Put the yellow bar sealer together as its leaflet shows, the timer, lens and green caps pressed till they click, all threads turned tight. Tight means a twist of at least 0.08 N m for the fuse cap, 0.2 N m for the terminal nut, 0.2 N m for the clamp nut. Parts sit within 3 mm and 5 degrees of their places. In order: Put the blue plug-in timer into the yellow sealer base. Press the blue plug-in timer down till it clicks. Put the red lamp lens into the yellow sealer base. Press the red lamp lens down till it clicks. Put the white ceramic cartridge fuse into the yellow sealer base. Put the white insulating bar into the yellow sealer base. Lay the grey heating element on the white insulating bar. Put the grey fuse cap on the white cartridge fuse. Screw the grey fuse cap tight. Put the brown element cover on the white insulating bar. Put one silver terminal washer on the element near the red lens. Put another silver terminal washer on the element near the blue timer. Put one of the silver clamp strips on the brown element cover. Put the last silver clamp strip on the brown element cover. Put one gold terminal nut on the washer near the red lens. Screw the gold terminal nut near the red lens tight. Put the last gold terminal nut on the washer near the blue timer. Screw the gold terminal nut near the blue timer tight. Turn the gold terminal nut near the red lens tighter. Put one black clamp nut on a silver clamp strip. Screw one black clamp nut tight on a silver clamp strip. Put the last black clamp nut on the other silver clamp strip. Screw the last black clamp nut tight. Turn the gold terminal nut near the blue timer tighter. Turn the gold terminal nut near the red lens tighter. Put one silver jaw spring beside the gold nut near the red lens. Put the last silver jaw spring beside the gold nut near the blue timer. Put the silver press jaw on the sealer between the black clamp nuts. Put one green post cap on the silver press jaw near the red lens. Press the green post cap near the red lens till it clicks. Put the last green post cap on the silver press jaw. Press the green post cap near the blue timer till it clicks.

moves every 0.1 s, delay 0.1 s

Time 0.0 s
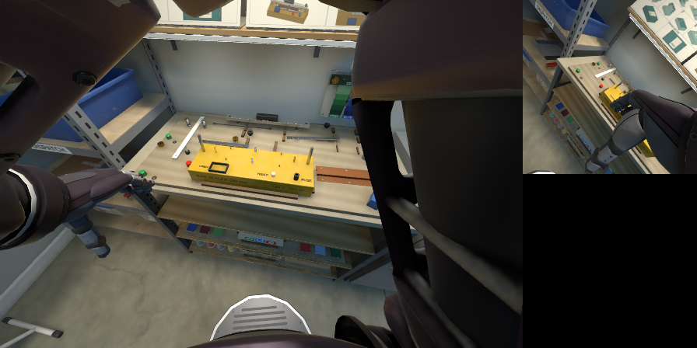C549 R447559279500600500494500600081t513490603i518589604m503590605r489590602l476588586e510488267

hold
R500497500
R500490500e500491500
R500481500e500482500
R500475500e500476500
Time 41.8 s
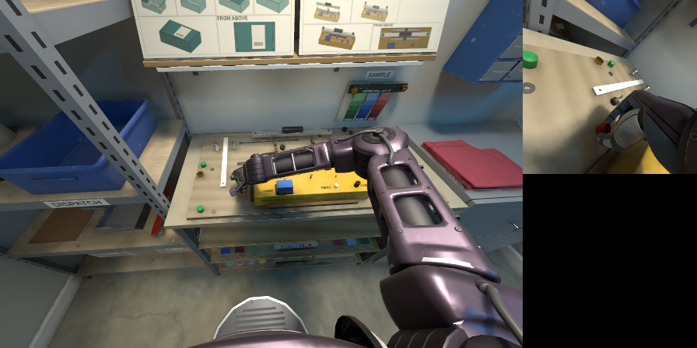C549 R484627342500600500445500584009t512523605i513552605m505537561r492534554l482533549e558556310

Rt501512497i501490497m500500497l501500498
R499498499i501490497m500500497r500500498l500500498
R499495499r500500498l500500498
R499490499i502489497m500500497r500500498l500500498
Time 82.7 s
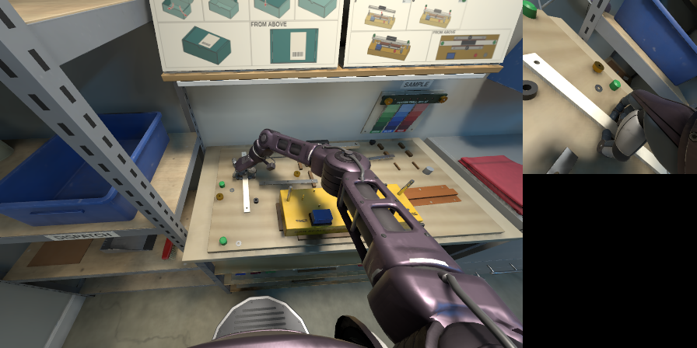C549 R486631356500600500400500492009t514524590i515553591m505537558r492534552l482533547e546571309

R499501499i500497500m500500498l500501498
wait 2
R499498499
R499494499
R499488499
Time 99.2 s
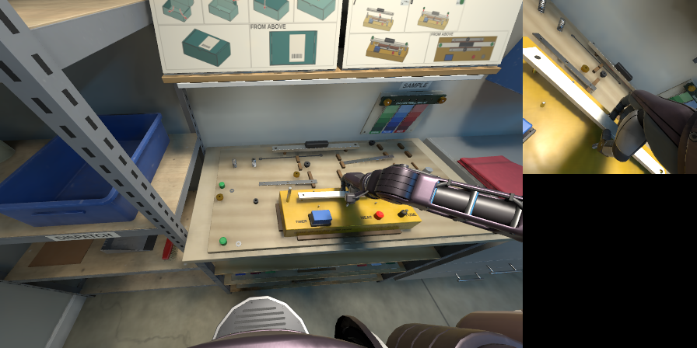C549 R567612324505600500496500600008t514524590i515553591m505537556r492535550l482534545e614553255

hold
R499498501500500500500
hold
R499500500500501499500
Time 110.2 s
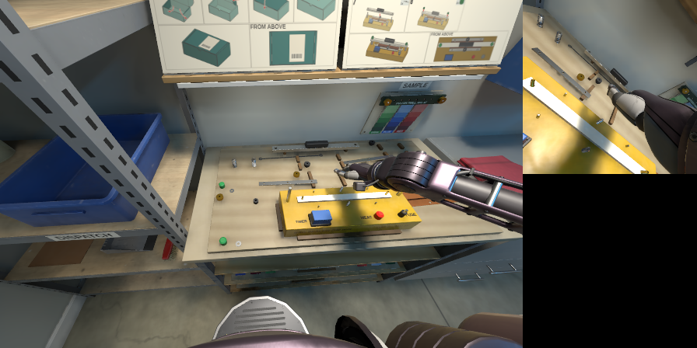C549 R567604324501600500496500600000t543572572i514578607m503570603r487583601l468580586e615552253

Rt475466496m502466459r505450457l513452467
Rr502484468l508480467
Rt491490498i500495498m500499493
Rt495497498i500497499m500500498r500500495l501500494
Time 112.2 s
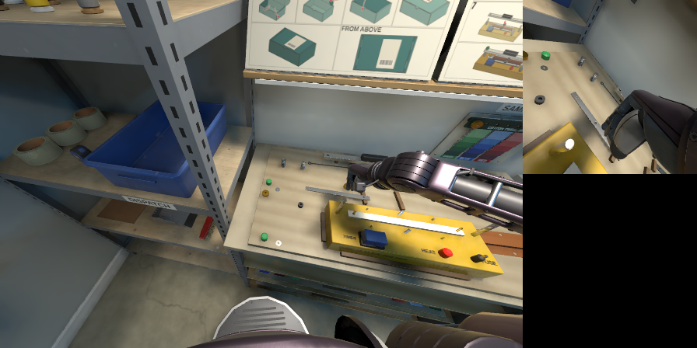C549 R567604324501600500496500600000t518537567i514540605m505537562r492534556l481533550e615552253

R496502510500502500500
R493505522500505500500
R489510537500508500500
R487512547500511500500
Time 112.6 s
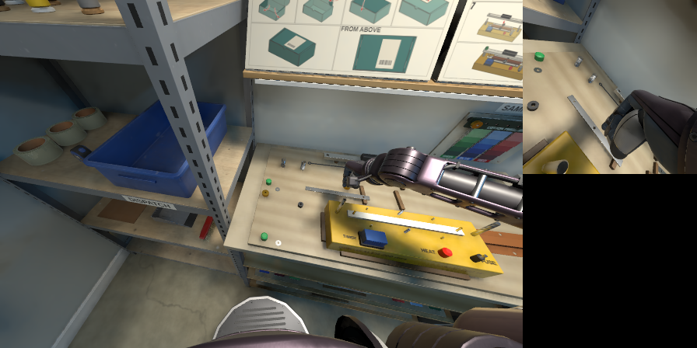C549 R565606332500600500502500600000t518537567i514540605m505537562r492534556l481533550e612551262

R485514553500512500500
R485513554501512500500e471501551
R485513555501513499500e466501549
R485513554501513499500
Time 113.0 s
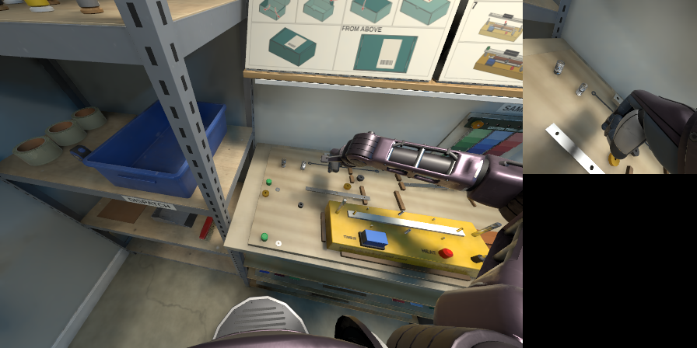C549 R560611353500600499518501598000t518537567i514540605m505537562r492534556l481533550e601551281

R485513554501512500500
R486512551501511500500
R488510543501510500500
R490508532501508500500
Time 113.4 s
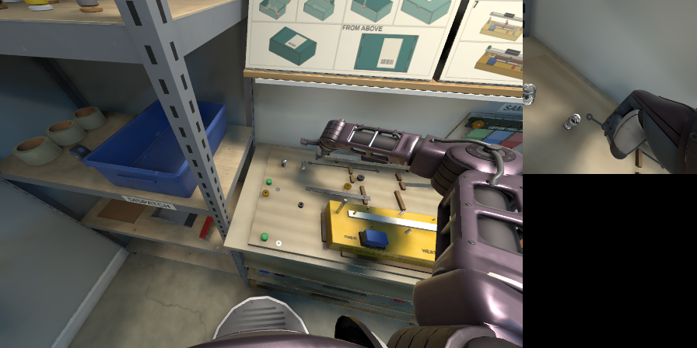C549 R555616373500600499533501594000t518537567i514540605m505537562r492534556l481533550e586555297

R495504517
hold
hold
hold
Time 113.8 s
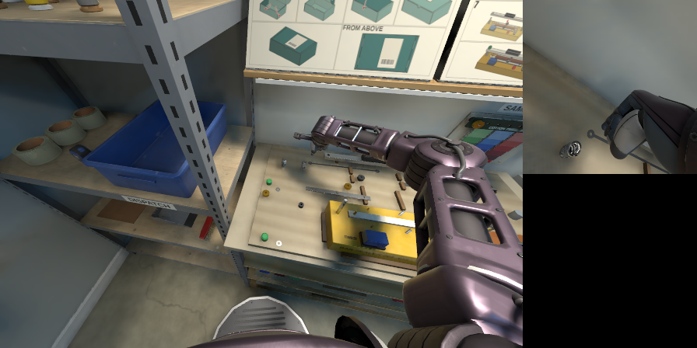C549 R554617377500600500537500593000t518537567i514540605m505537562r492534556l481533550e581556300

hold
hold
hold
R499499499
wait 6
R500509498
R500519499
R500523499500501500500e495509502
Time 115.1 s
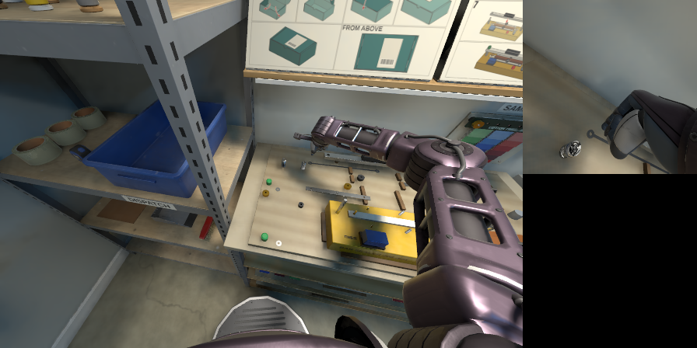C549 R554619377500600500536500593000t518537567i514540605m505537562r492534556l481533550e581558300

R499519500
R499514499
R499510498
R500505498
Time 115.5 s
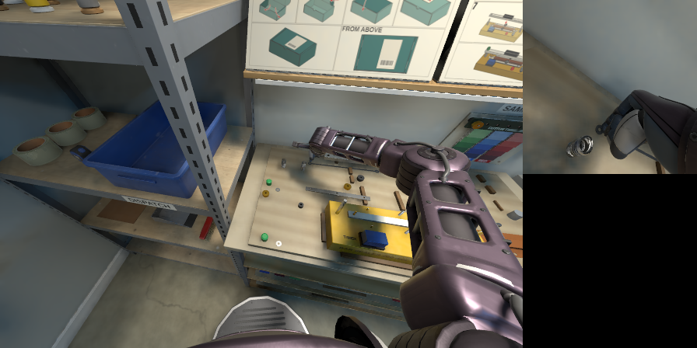C549 R554627377500600500537500593000t518537567i514540605m505537562r492534556l481533550e579561300

hold
hold
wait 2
R499500500
hold
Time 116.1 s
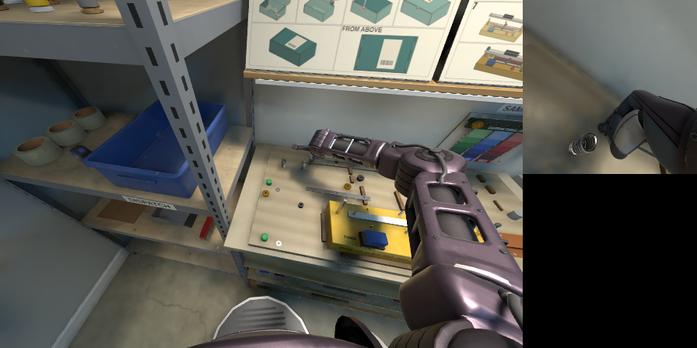C549 R554628377500600500537500593000t518537567i514540605m505537562r492534556l481533550e579562300

R499501499
R499501499
hold
R499502499
R499501500
Ri500501500
R498501499
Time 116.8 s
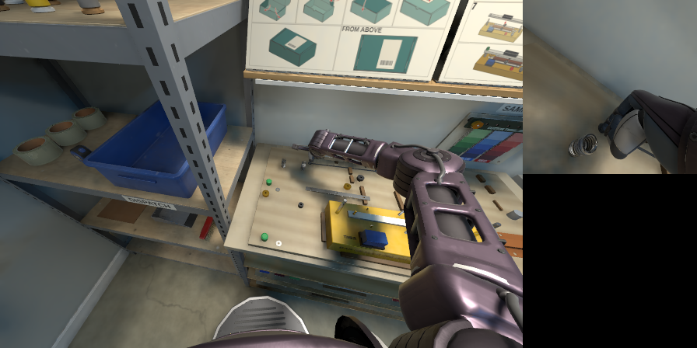C549 R554629378500600500537500593000t518537567i515539604m505537562r492534556l481533550e579562301

R497501498
R498501497
R500501496i500501500
R502501498
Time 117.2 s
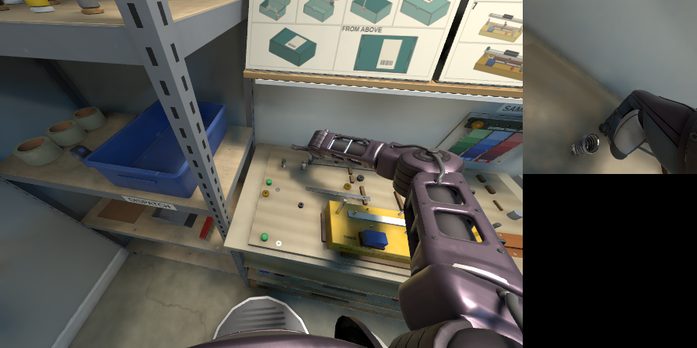C549 R554629377500600500537500593000t518537568i515538604m505537562r492534556l481533550e579562300

hold
R497500501
R491500501
R489500501
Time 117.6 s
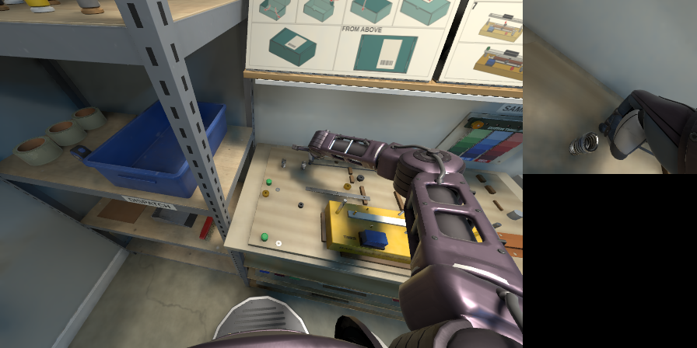C549 R553629378500600500537500593000t518536568i515537604m505537562r492534556l481533550e578562301

R489500501
R490501501i499503501
R490501501
R490501500i499504501
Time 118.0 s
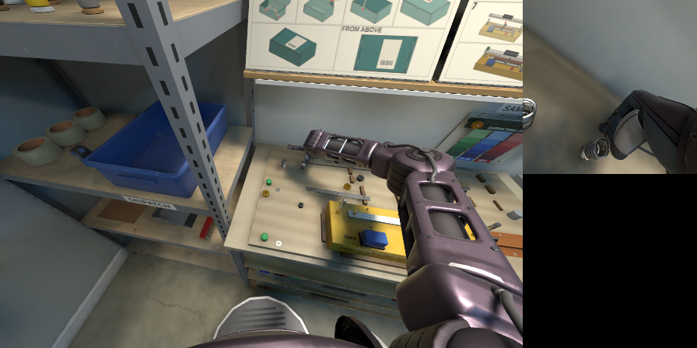C549 R550629378500600500537500593000t517536568i515538604m505537562r492534556l481533550e576563302

R489501500i499505502
R489501500i499505502
R489501501i499506502
R486502501
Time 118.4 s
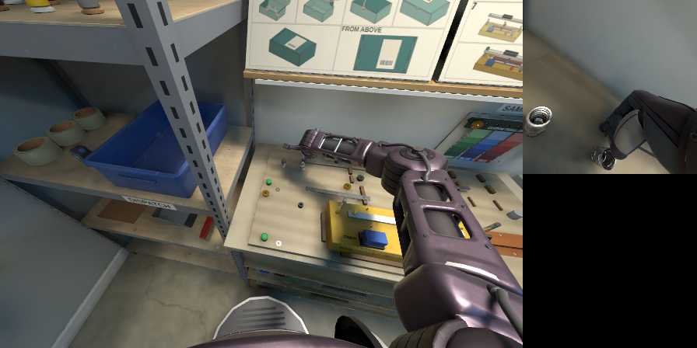C549 R546629379500600500537500593000t517537567i514541605m505537562r492534556l481533550e574563303

R483502502i499504501
R484502502
R487502501
R489501500
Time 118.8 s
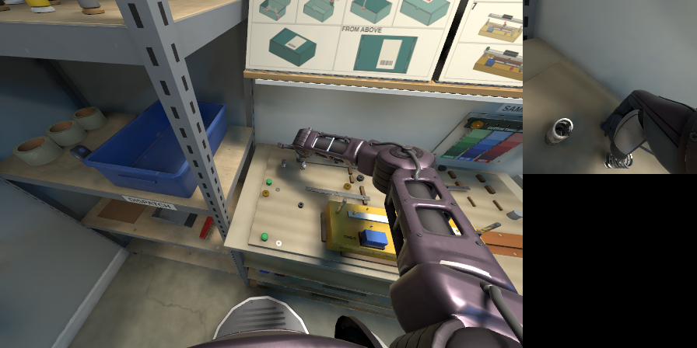C549 R541629380500600500537500593000t517537567i514542605m505537562r492534556l481533550e570564305

R490501500i499502500
R490501501
R490501501
R490501500i499502500
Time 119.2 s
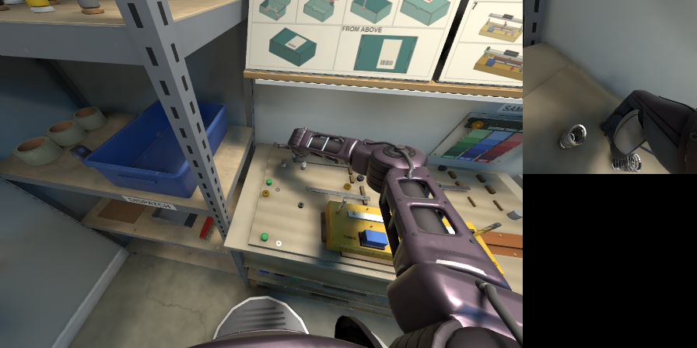C549 R538629381500600500537500593000t517537567i514541605m505537562r492534556l481533550e567564306

R489501500
R489501500
R490501501
R490501501
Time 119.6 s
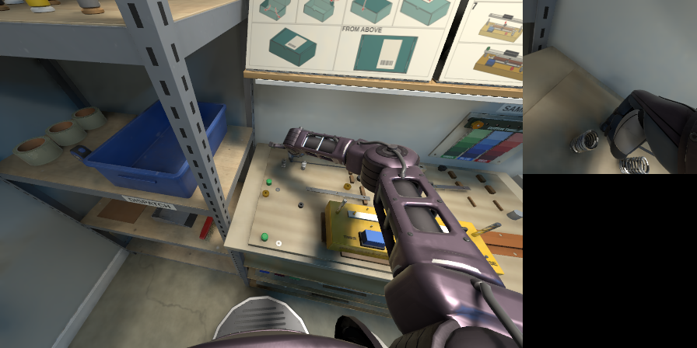C549 R534629381500600500537500593000t517537567i515539604m505537562r492534556l481533550e564565307

R489501501
R486501501
R484501501
R484501501
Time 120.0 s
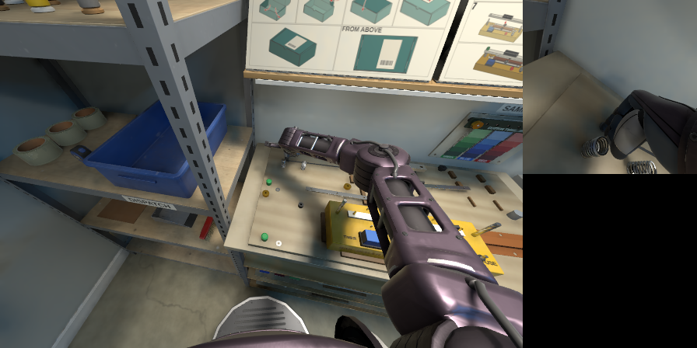C549 R529629382500600500537500593000t517537567i515539604m505537562r492534556l481533550e560565308

R487501501
R488501501i499504501
R487501500i499505501
R486501500
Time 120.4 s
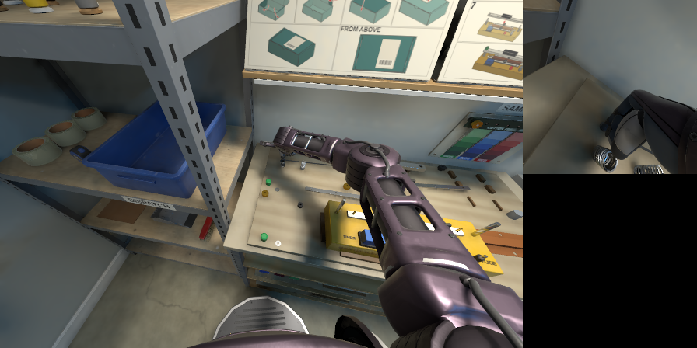C549 R525629383500600500537500593000t517537567i515540604m505537562r492534556l481533550e556566309

R489501501i499505501
R491501501
R491501500i499505501
R493501500i499506501
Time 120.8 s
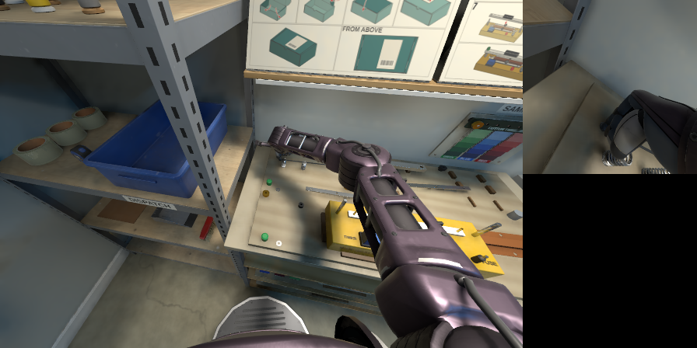C549 R522629383500600500537500593000t517537567i514540605m505537562r492534556l481533550e553566309

Ri499506501
Ri499506501
Ri499506501
Ri499506501
R499500499
R499497499i499507501
R500492499i499507501
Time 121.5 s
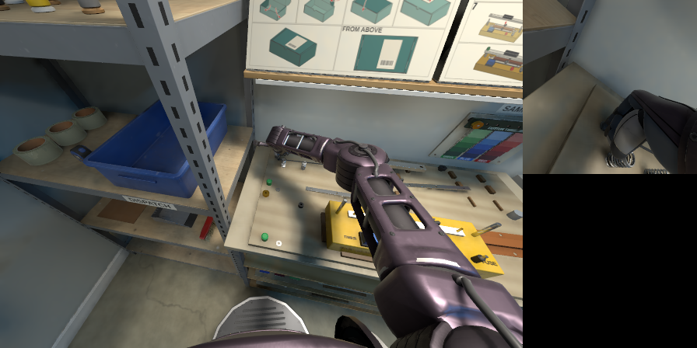C549 R521629383500600500537500593000t518537567i514542605m505537562r492534556l481533550e553566309

R500486499i499503501
R499485498i500498500
Ri501497499
Ri501496499
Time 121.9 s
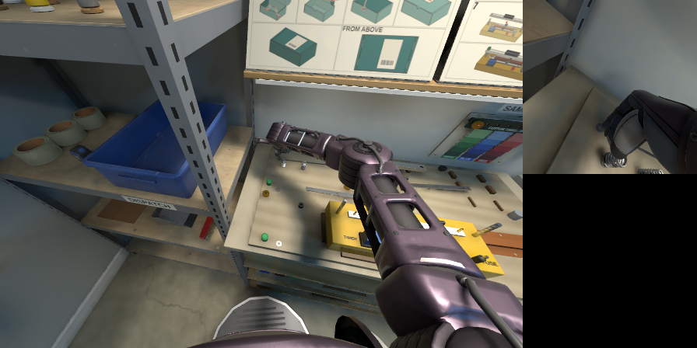C549 R521624383500600500537500593000t518537567i514543605m505537562r492534556l481533550e554564309

hold
Ri500499500
hold
Rt500500507i499507502
Rt499493525i498523504
Rt497473536i498539502
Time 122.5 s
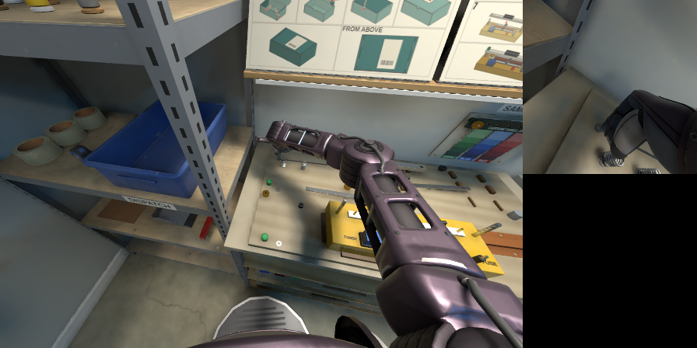C549 R521624383500600500537500593000t517537571i514544606m505537562r492534556l481533550e554564309

Rt496457529i499541497l501500500
Rt496460514
Rt498474501
Rt499489498
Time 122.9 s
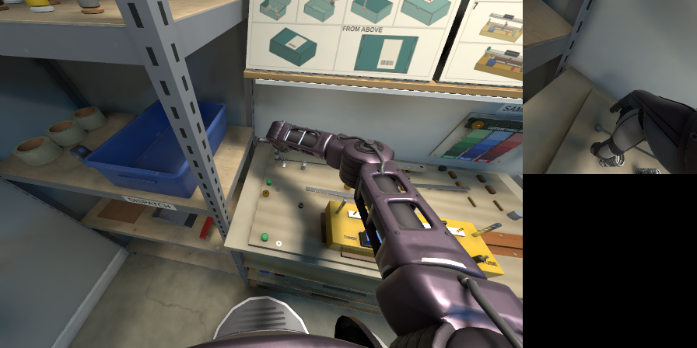C549 R521624383500600500537500593053t513496605i513586604m505537562r492534556l482533550e554564309

Ri500502500
hold
hold
R501489499t500505501i500494501
R505480499500499500500t500510499i500486495
